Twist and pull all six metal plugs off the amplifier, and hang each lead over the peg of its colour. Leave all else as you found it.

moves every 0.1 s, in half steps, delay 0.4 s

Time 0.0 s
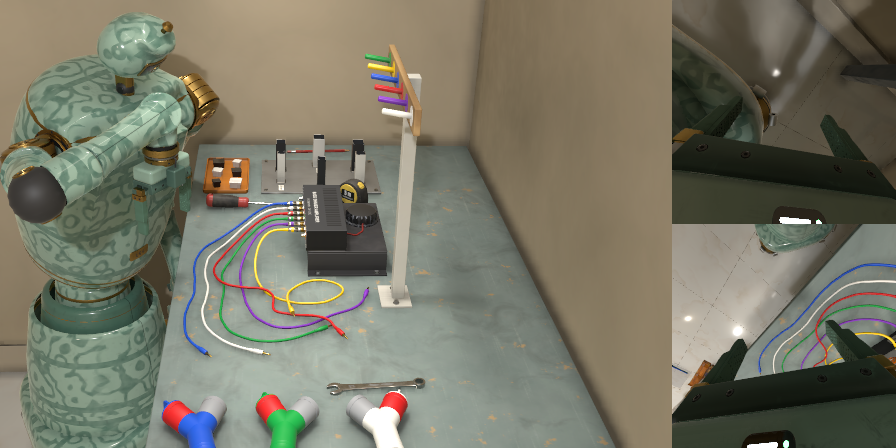C528 R425707639500600500553500585110e384666580 L412872773501599516591492541110e390752784

hold
B500498502
B502492506
B504483511
B505475517
B507467524
B509460529
R499500498 B511453533
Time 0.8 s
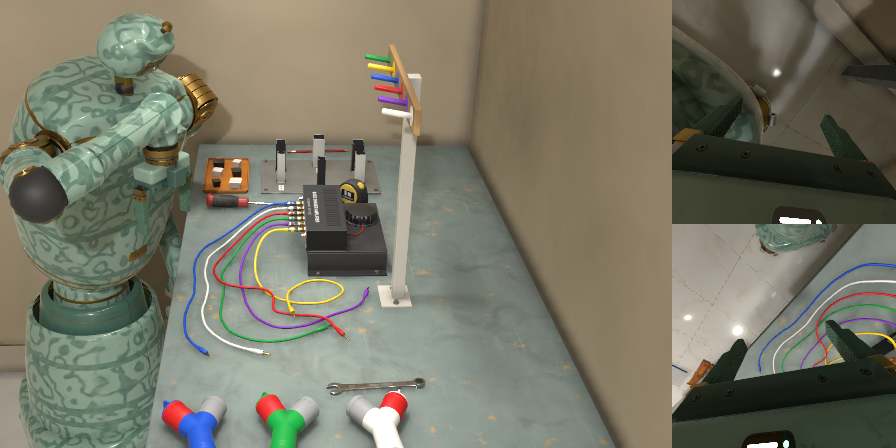C528 R425707638500600500552500586110e385666579 L411872771501599516590492542110e389752783

R499500498 B513447538
B514442542
B515438545
B516435547
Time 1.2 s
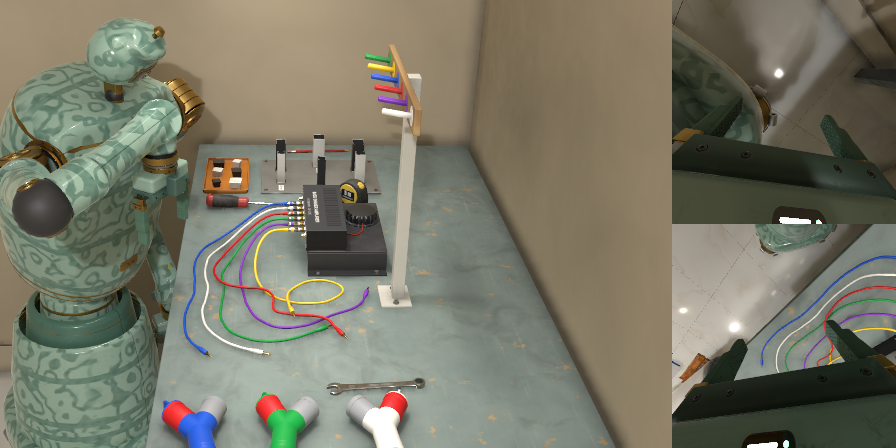C528 R426707628500600500545500589110e390666567 L402872760499599516587492549110e380752771

B517432549
B517430550
B517430550
B517432549
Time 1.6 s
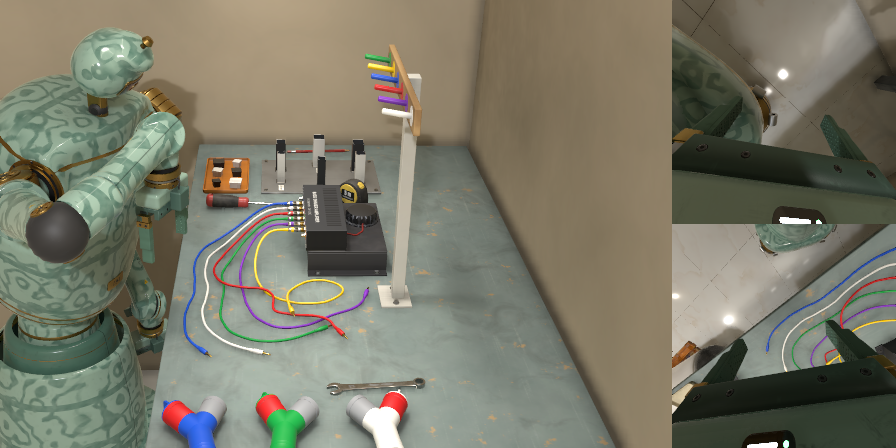C528 R430707612500600500533500594110e401666548 L389872740497599516580492559110e367752749

B517433547
B516436545
B515440543
B513445540
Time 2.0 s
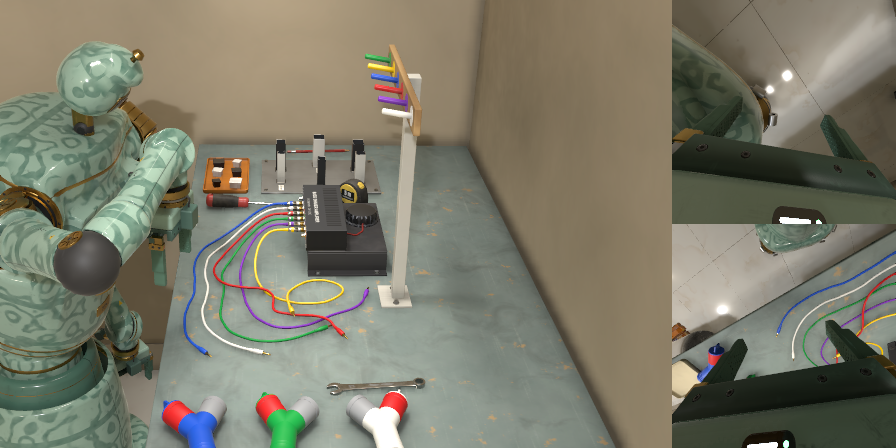C528 R437707594500600500519500598110e418666527 L378872715495599516570492571110e354752721

B512451536
B510457530
B508464525
B506472520
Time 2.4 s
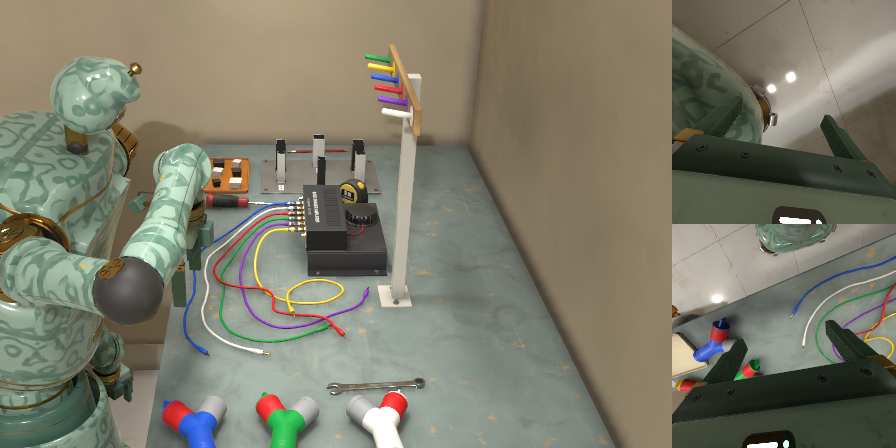C528 R446707579500600500506500600110e436666509 L371872690493599515560492579110e347752692

B504480514
B503488508
hold
hold
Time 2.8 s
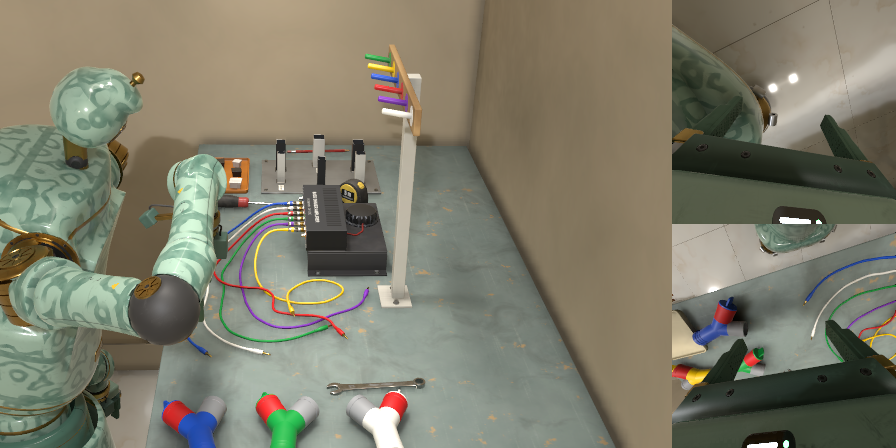C528 R452707569500600500497500600110e450666499 L368872674492599514553492584110e344752673

hold
hold
hold
hold
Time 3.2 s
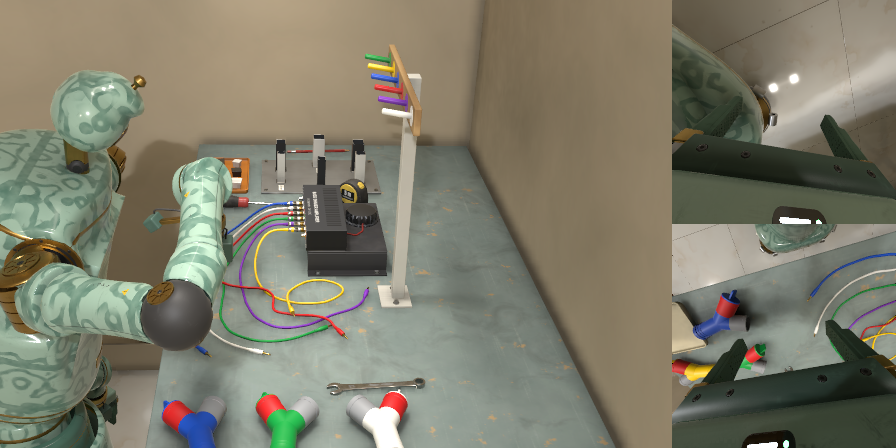C528 R454707567500600500495500600110e454666495 L368872670491599514552492585110e343752667

hold
R498494501 L500496500
R497484499e491480500 L503486501e497488499
R497470499e484464498 L504474500e497476497
R496460500e480452498 L502464499499500498500e494466496
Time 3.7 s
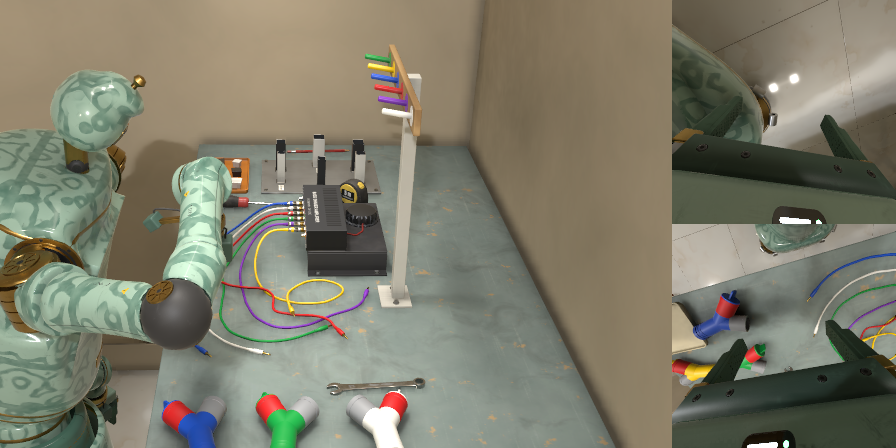C528 R454707567500600500495500600110e454666496 L368872670492599514552492585110e343752667

R496454500499500498500e478448499 L500454500e488460497
R498444501e476442500 L502446499e482454499
R498446501e478444499 L502448499e484456498
R500452500e480450500 L500454500e488460498
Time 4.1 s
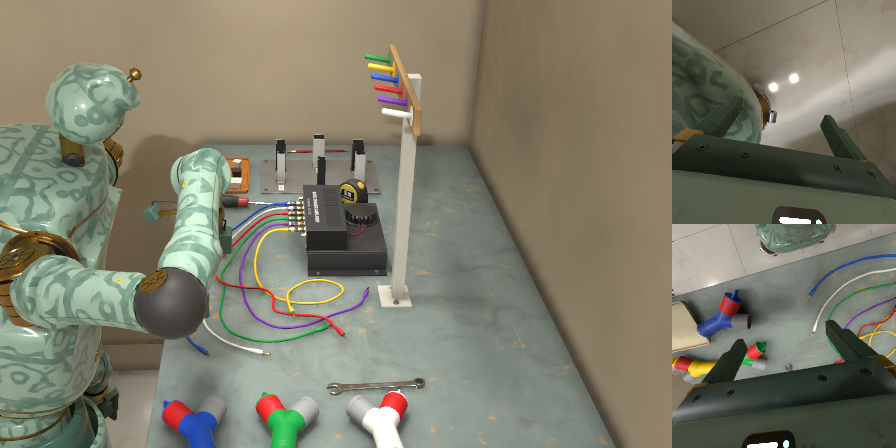C528 R454702567500600500495500600110e453662495 L369868671492599514552492585110e343749667

R500458500e482454499 L500458500e491462500
R500458500e482454499 L500458500e491462500
R498456501e482454499 L498456501e490462498
R498458501e482454499 L498458501e492462497
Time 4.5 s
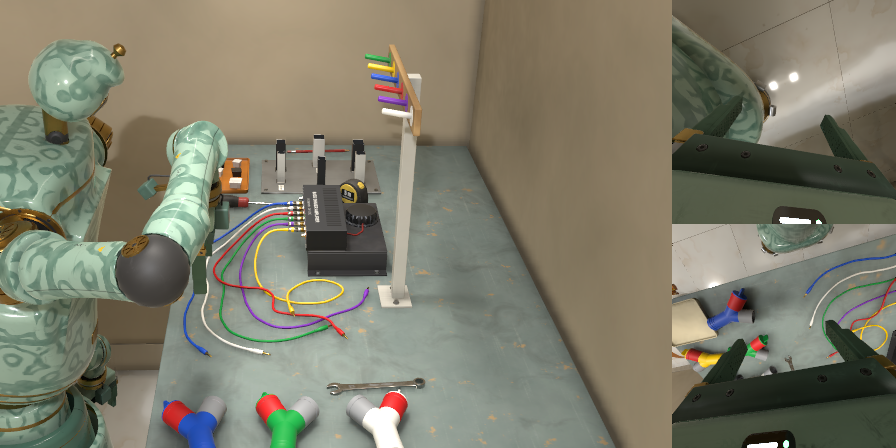C528 R453691567501600500495500600110e448649496 L369857670492599513552492585110e339740666

R500460500e483454501 L498460501e493462499
R500458500e485456500 L500458500e493462499
R500458500e485454500 L498458501e493462499
R500460500e485454500 L498460501e495462498
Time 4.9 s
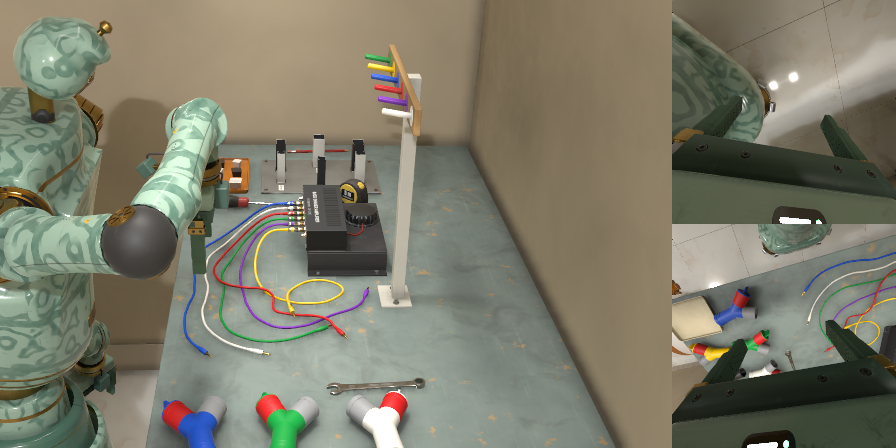C528 R453682567501600500495500600110e444639496 L369848670492599513552492585110e337732666

R500460500e485454500 L497460499e495462498
R500456500501500502500e486454502 L499456498e493462499
R500458500e487456501 L500456500e493462499
R500462500e487456501 L498460501e497462499
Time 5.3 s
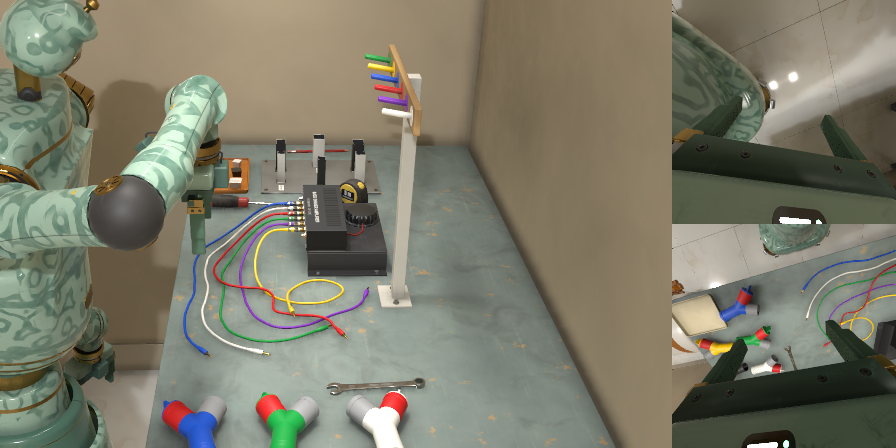C528 R454673567501600500495500600110e441629496 L369839671492599514552492585110e336724666

R501466502e487456501 L496466500e502464499
R501474502e492464501 L497474499501500502500e506470498
R502486499e494480501 L498484501e506482498
hold
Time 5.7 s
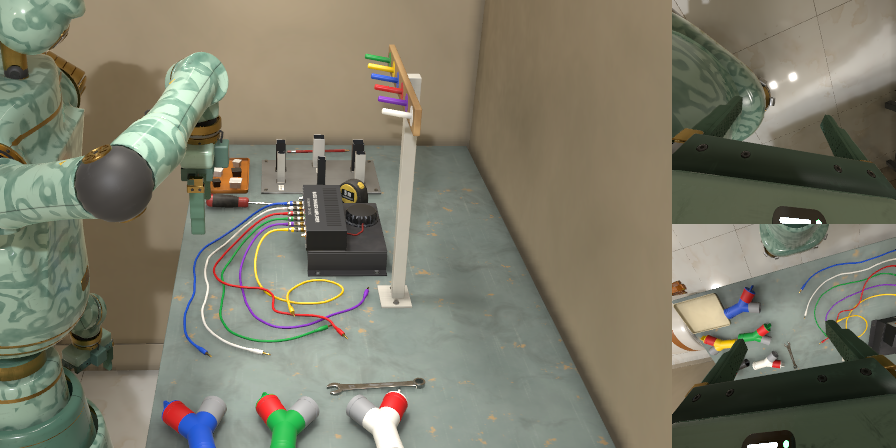C528 R454664567500600500495500600110e437617497 L368829670492599514552492585110e334713665

hold
hold
hold
hold
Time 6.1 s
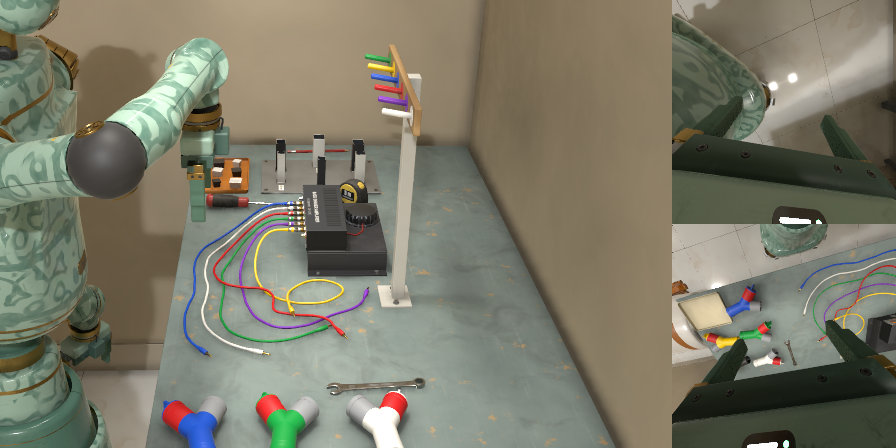C528 R454660567500600500495500600110e436612497 L368825671491599514552492585110e335709665

R499500498506504504500 L504478514500500500491
R498500494512508508500 L509456531500500500482
R496500491518510512500 L513434549
R496500491522510515500 L517420560500500500492
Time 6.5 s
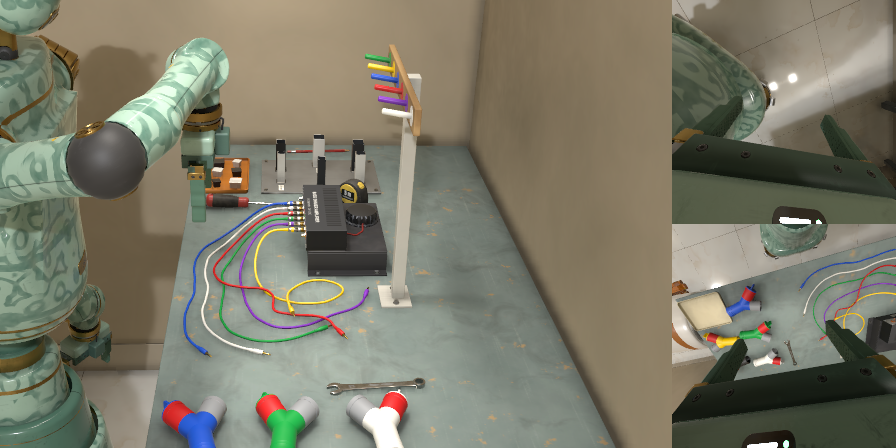C528 R454660567500600500495500600110e436612497 L368825671491599514552492585110e335709665

R498500490524512516500 L518414566
R498500490525514517500 L518412566502500499491
R497502488525514517500 L518412566
R497500488525514517500 L520412566500498500491
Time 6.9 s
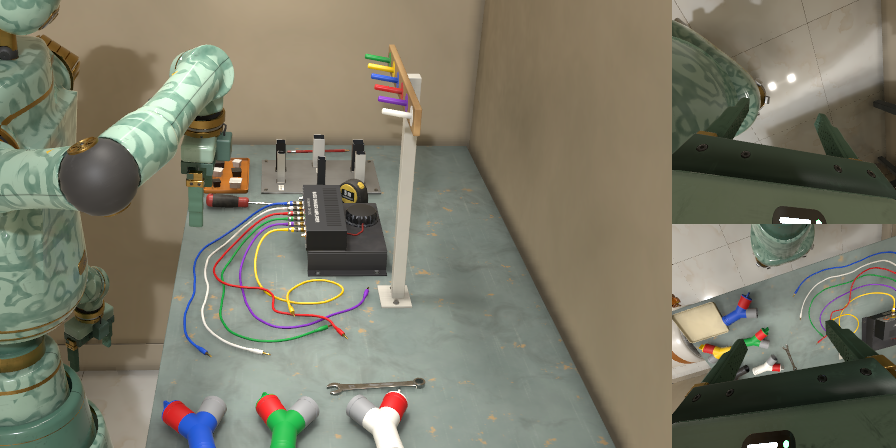C528 R454661566494599510501490599110e434616493 L370815678491599514552493585084e329706669

R498498490525514517500 L520412566
R498498490525512517500 L518412566500500500491
R498500490525512517500 L518412566
R498500490525514517500 L518410566500498500491
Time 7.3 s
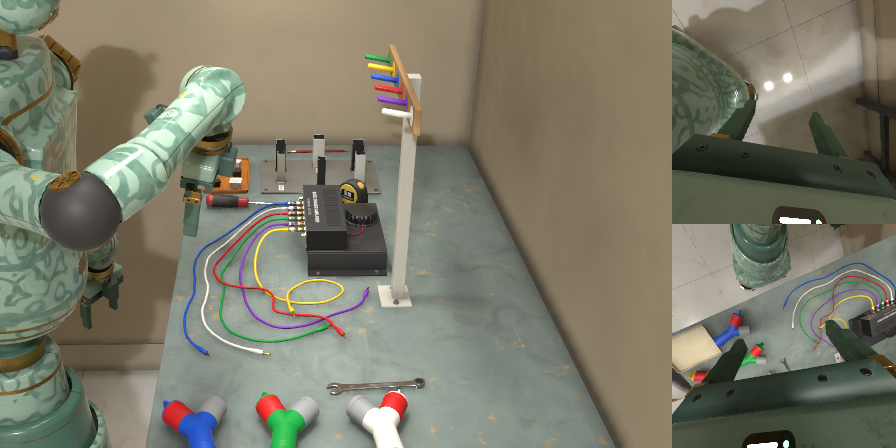C528 R453661564484594530513472595110e430624485 L374796691492599514552492585066e322699677

R500498489525514517500 L520410566
R499496487524514516500 L520410566501500502492
R499496487524512516500 L520410566
R499496487525512517500 L520410566500500500491
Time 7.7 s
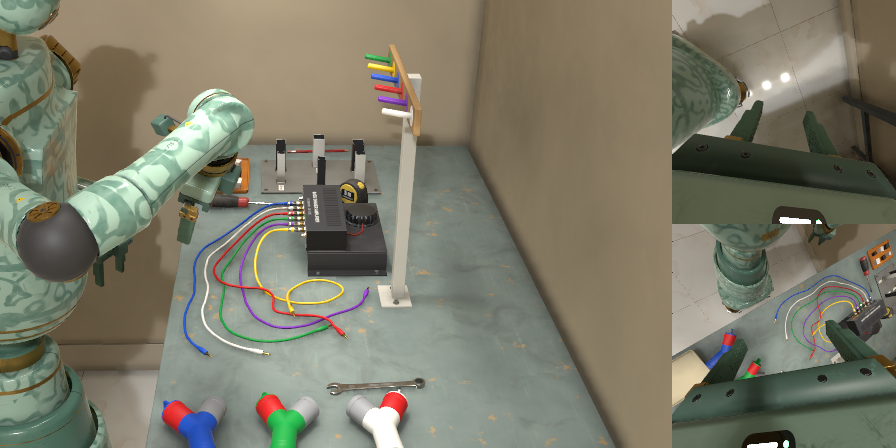C528 R453661561476584548527458587110e425630479 L378777704492599514552493585048e318692687

R502496488525514517500 L521410563e506462548
R502496488522514516500 L520416557502498499500e509468540
R499498492516508511500 L513446536e508494514
Le504522485
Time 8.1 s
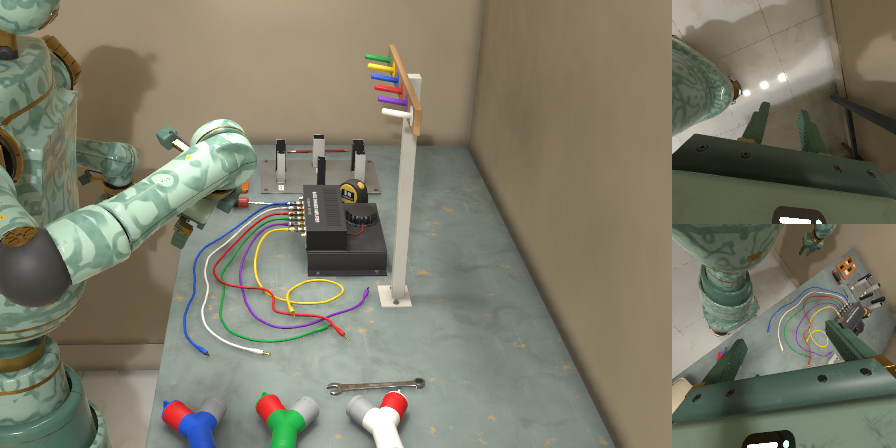C528 R453661559472570565540447575110e418636473 L382758718491599514552493585031e318684699

L504492505500500500495e506536473
R500498496509504507500 L521462513504498498500e515512504
R502496490519510514500 L542426521507496495500e525482542
R503496486525514517500 L562416508509494492500
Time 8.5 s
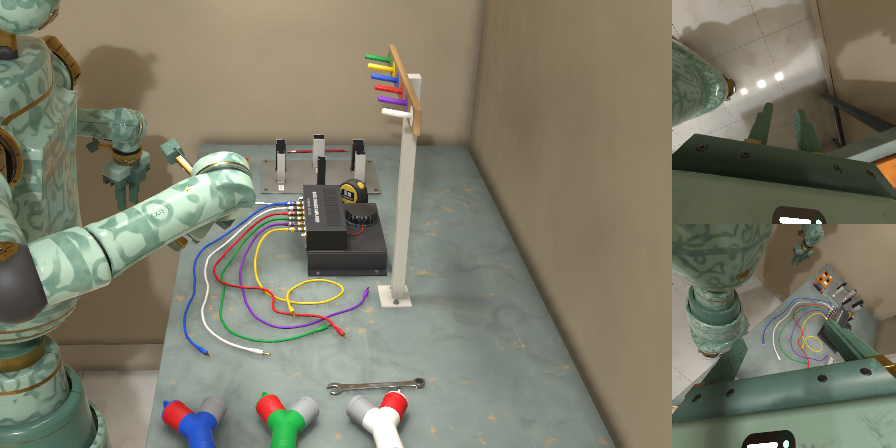C528 R453660557471558577551442563110e412639470 L386744727492599514551492585031e320680704

R503496486525514517500 L575426487510492489500
R503496486525514517500 L583442464514490487500
R503496486525514517500 L585456445514490487500
R503494486525514517500 L586468432514490487500
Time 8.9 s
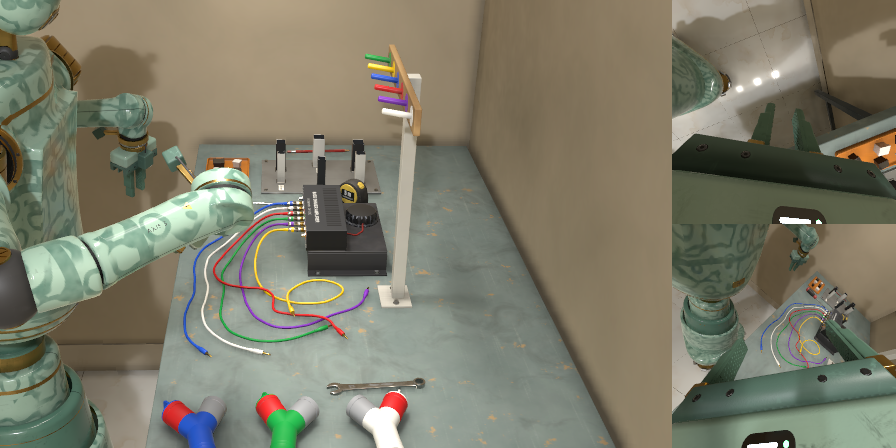C528 R453660555472546584560439553110e409641468 L394732729495598518549486586026e324679710

R503494486524512516500 L582474427513492485500e612456567
R503496488519510514500 L565482439510494487500
R502498488516508511500 L551486452507496491500
R500498491512508508500 L543490457505496491500
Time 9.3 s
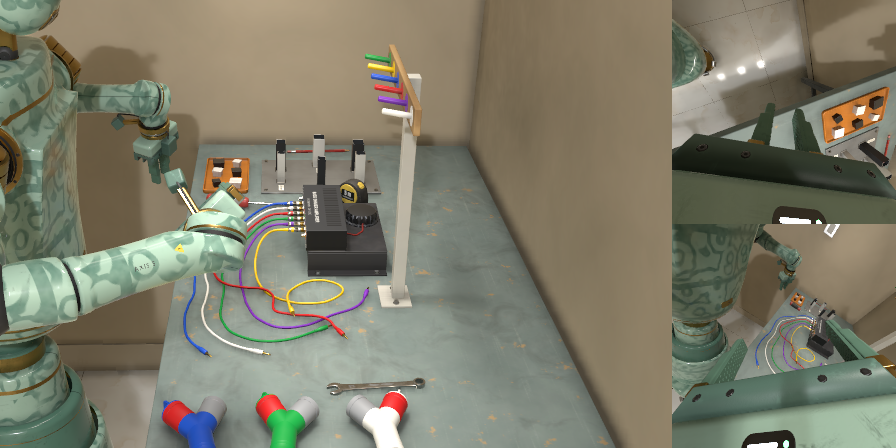C528 R454659552476528593570439537110e404643466 L409722721501596527542475587026e335674721

R501496493512506508500 L540490461506494493500
R502496490516508511500 L545488454506494493500
R503496488518510512500 L555486446507494491500
R503498488518510512500 L561484441510494489500
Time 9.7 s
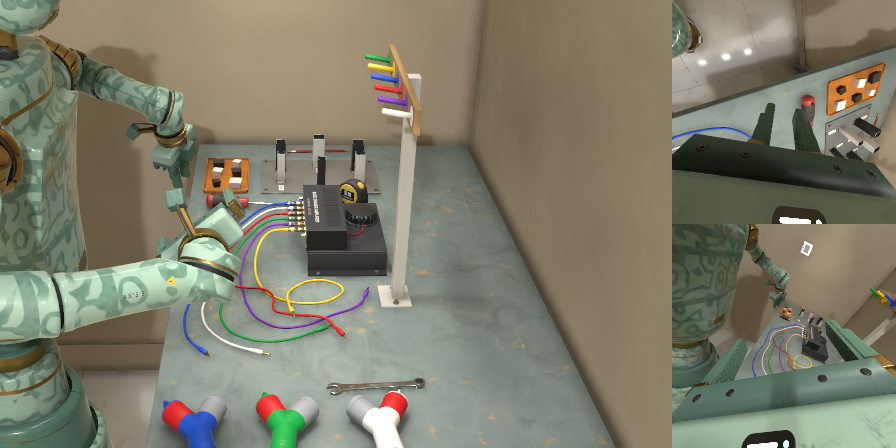C528 R455658550481513597578442523110e400644465 L421719709507593536535464586026e358663733

R503498488518508512500 L561482441510494489500
R503496488519508514500 L560480443510494489500
R503496486519510514500 L560480441510494489500
R503496486518510512500 L561480441512494488500
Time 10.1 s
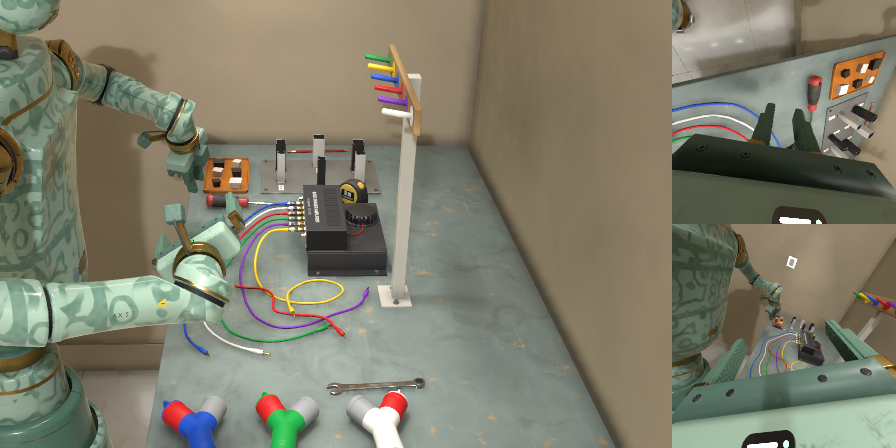C528 R455658548486501599583446512110e397645464 L431716700510590542528457586026e375671731

R503496486518510512500 L563478440512492488500e622434456
R503498488516508513500 L567476434512492488500e622428438
R502498490513508510500 L571474428514492487500e619424418
R499498494509504505500 L575474426513490485500e606422404
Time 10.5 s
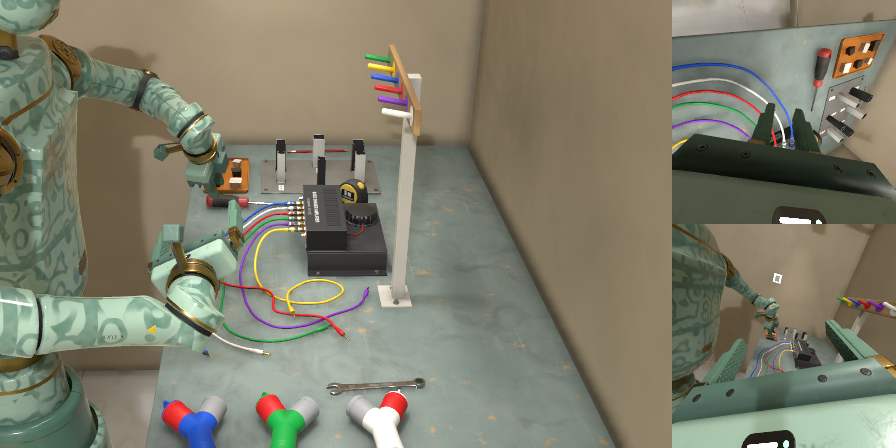C528 R456657545494486599589454499110e395645463 L444713688515585551520447583026e399671724

L575474426513490485500e590426396
L569476428512492488500e571434393
L562478436510492489500e554442398
L548482451509494490500e533456420
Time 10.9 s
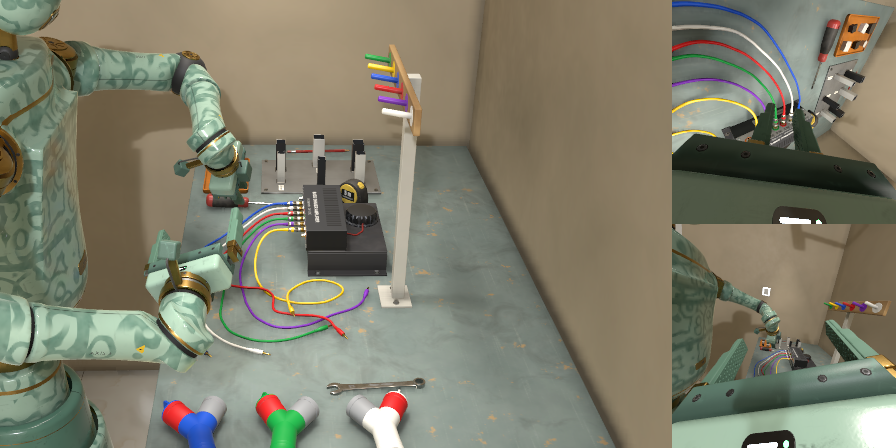C528 R457657542502475597591461489110e393645463 L459709674518577561510437577026e425656710

L531488467506498493500e518478446
L515494485
hold
hold
